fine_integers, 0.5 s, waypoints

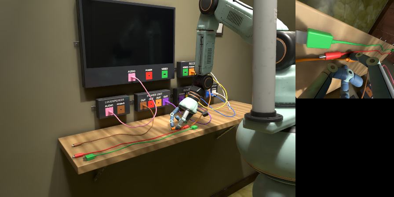R 382 100 810, 7 57 -82, 12 81 57, 33, tips 0 28 102, 19 11 147, -20 11 146. Base. Camera -368 763 1171, 81 -54 -22, -56 -83 -1
38216,10024,80969,2131,29595,9285,3272,0,2840,10183,1926,1124,14672,-1954,1092,14621,0,0,0

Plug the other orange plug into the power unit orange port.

38464,9832,81067,2147,29603,9272,3274,0,2862,10203,1996,1094,14678,-1991,1100,14634,-3,0,0
